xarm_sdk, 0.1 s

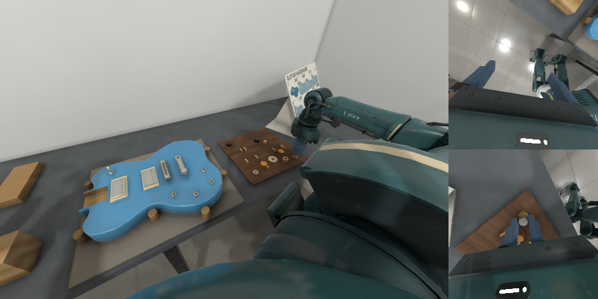R 233 -594 32, 1 0 -100, -77 64 -1, 22. L 279 369 339, 0 0 -100, 0 -100 0, 110. Base. Head -43 39. Camera 91 -59 419, 56 -53 -63, -69 -73 0
right.set_servo_cartesian([233.5, -593.7, 32.0, -179.6, 0.5, -129.4])
right.set_gripper_position(169)
left.set_servo_cartesian([279.3, 368.9, 338.8, -180.0, 0.0, 0.0])
left.set_gripper_position(850)
base.move(0.0, 0.0, 0.0)
head.move(-43.4, 39.1)

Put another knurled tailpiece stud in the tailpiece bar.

right.set_servo_cartesian([233.5, -593.8, 32.0, -179.5, 0.5, -129.4])
right.set_gripper_position(0)
